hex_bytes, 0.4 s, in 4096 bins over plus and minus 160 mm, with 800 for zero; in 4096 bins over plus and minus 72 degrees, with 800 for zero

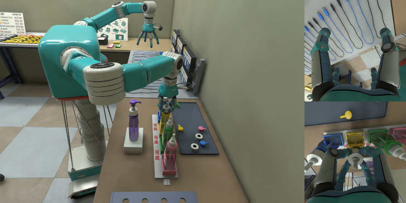R 83 434 578, 1 100 0, -75 0 -66, 26, tips 0 -19 122, 21 0 122, 0 20 122, -19 0 122. L -15 309 1146, 0 100 0, 31 0 -95, 126, tips 0 73 123, 73 0 123, 0 -73 123, -73 0 123. Base. Camera 602, 3 57 82, 100 -5 0

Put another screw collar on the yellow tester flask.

8068008018027FC974E978007B184985980086B80084F8627B6800858800800800800800800000800800800800800800800800800800800800800800800
